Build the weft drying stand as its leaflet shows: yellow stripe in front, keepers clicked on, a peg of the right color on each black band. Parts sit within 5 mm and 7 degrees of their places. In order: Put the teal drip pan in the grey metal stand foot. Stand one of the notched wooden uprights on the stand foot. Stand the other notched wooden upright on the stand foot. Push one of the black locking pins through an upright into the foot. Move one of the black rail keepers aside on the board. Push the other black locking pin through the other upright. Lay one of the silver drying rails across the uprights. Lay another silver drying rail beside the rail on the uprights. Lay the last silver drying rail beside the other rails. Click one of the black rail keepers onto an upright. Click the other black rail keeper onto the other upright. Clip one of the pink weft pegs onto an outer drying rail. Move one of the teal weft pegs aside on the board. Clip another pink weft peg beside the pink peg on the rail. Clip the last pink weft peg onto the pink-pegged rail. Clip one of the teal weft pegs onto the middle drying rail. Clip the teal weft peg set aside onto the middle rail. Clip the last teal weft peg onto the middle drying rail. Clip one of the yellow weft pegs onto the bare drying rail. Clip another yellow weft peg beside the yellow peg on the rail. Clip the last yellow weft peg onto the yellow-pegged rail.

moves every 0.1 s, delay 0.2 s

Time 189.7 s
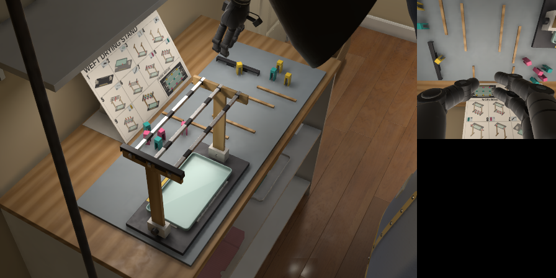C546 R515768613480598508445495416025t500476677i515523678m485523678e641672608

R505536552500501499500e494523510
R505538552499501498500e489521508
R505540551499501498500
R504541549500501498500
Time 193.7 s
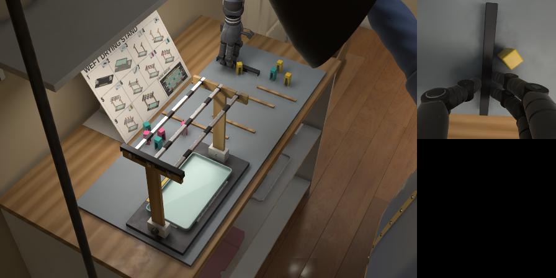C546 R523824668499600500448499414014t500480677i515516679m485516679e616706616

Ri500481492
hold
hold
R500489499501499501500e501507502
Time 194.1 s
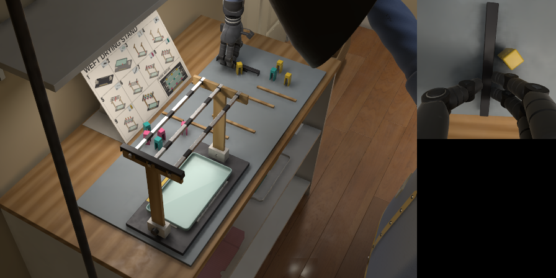C546 R523824668499600500448499414011t500483676i515516678m485516678e616706616

R500479500502497503500e510504504
R502472500504493506500e525497506
R501467498507488509500
R501461488508484509500e540494508
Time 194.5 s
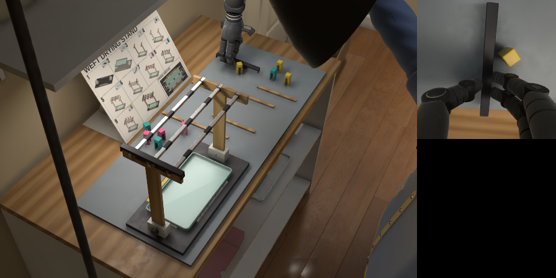C546 R523818669495600503453500412011t500483676i515516678m485516678e623706617

R499455477507480507500
R498451466507477504500
R497449458507475502500
R497450453507474501500
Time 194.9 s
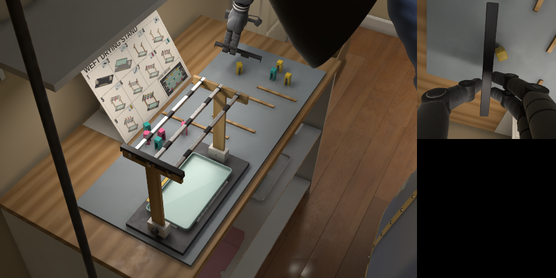C546 R522803663483598510475506403011t500483676i515516678m485516678e637702619

R498453452508473500500e515480495
R499457453509472499500e511479494
R499459452509472499500e509481494
R499463452509472498500e505483494
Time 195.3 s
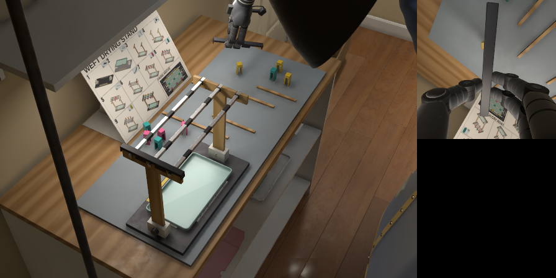C546 R521783644477596515513518403011t500483676i515516678m485516678e647694618

R499465453510472497500e502482493
R498467453510473495500e497479491
R498468453510473495500e493478490
R498469454510473494500e491475488
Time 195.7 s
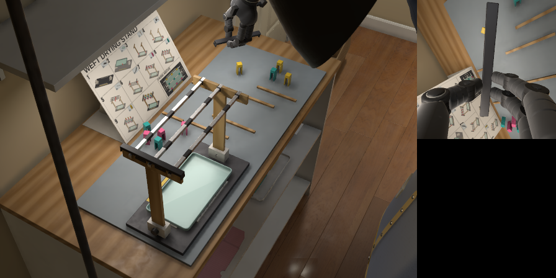C546 R520767624472594520551532420011t500483676i515516678m485516678e651685615

R499470454510473493500
R498473454510474491500e484471484
R497474454510474491500e483459475
R497476453510474490500e482457471
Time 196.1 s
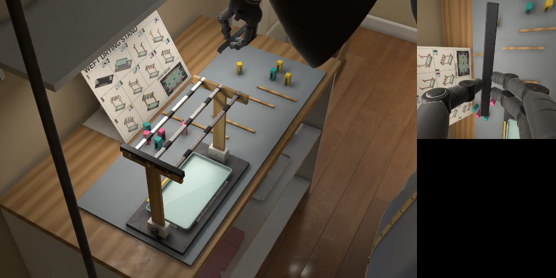C546 R519754603473593524583536456011t500483676i515516678m485516678e646671608

R498477453510474489500e479464473
R498480454509475488500e475470475
R497481455508475487500e475465469
R498484454507475486500e473464463
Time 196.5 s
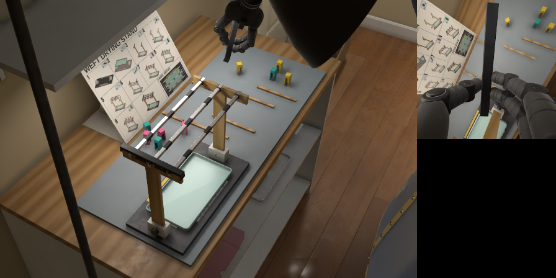C546 R517746586476593528596527491011t500483676i515516678m485516678e640657598

R498485453507476485500
R498488453506476484500
R497491453505476483500
R496495455504477483500e464480463
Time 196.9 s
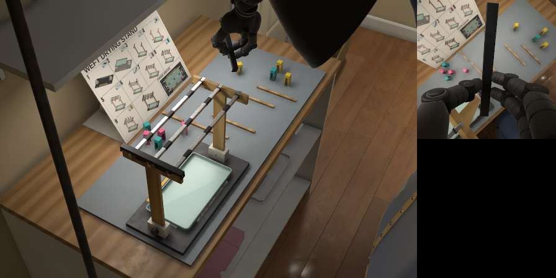C546 R516740567485594532596506528011t500483676i515516678m485516678e628641583

R497498456503478483500e465481459
R497501458501480483500e469477452
R498504462500482484500e474473444
R498505469500484485500e477477446
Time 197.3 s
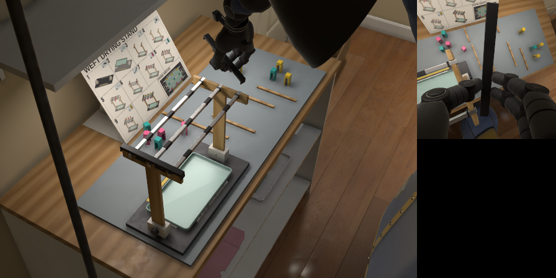C546 R515738549497594535579481558011t500483676i515516678m485516678e614632566

R499506476499486486500e476489461
R499506485498489488500
R499506493498492491500
R500504497499496495500
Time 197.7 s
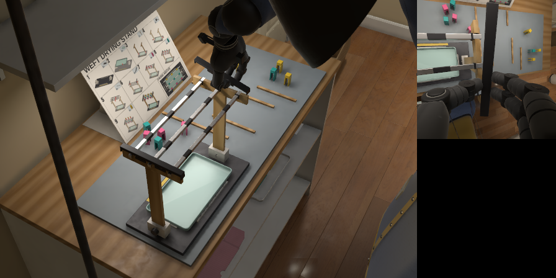C546 R514742536511593535556465575011t500483676i515516678m485516678e601622542

hold
hold
hold
hold
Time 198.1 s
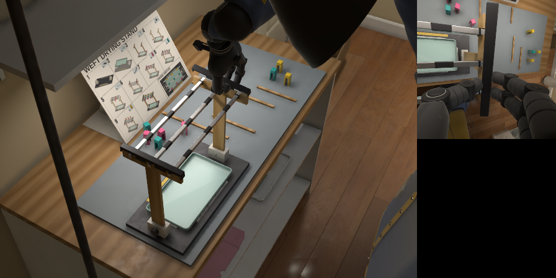C546 R514743536514593535551463578011t500483676i515516678m485516678e599623541

hold
hold
hold
R501499498500499500500
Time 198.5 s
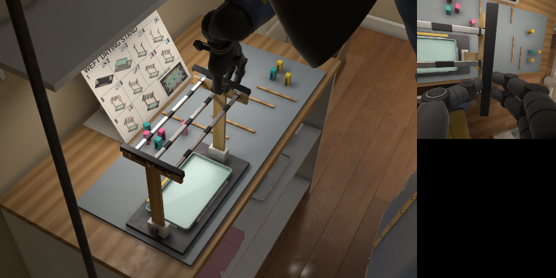C546 R514743536514593535551463577011t500483676i515516678m485516678e599623541

R500501498
R500503498501499500500
R500504498501499500500
R500503497
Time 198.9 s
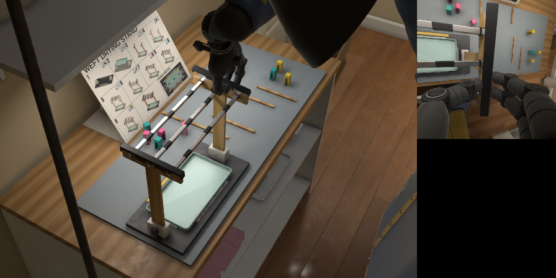C546 R514744536514593535551463578011t500483676i515516678m485516678e599623541

R501501498500499500500
R501501498
R501501498
R500502498
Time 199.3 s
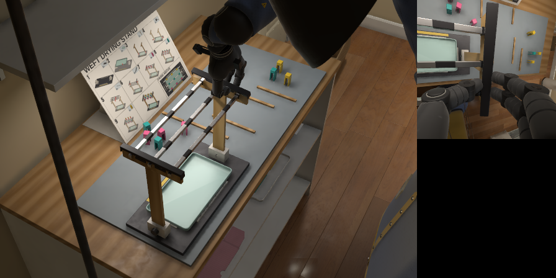C546 R514745536514592536549463578011t500483676i515516678m485516678e598623541

R500502498
R500502498
R501501498
R501501499
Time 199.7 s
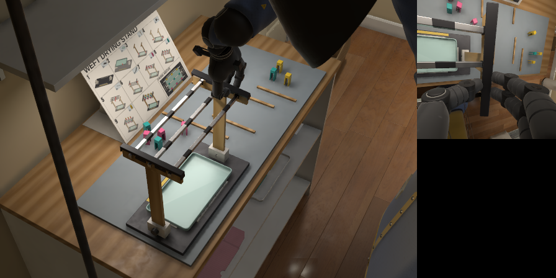C546 R514747535514592536549463579011t500483676i515516678m485516678e597624542

R501498499
hold
R500499498
hold
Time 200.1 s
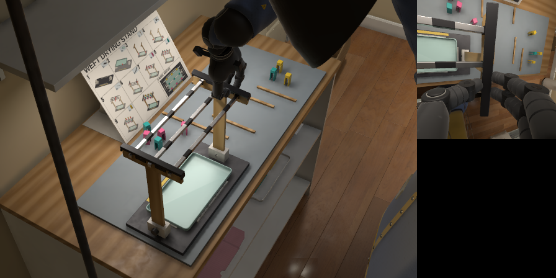C546 R514747536514593535549463579011t500483676i515516678m485516678e597624542

hold
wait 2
R500498500
R499498500
R498498500
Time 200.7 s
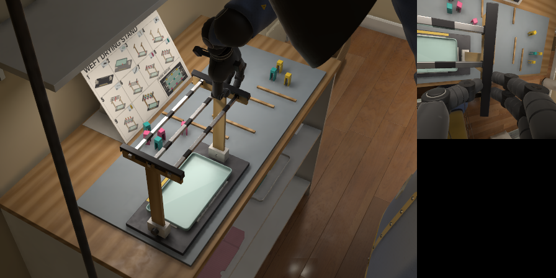C546 R514747535514593535549463579011t500483676i515516678m485516678e597624542

R498498500
R497498500
R497499501500500499500
R498500501498500497500
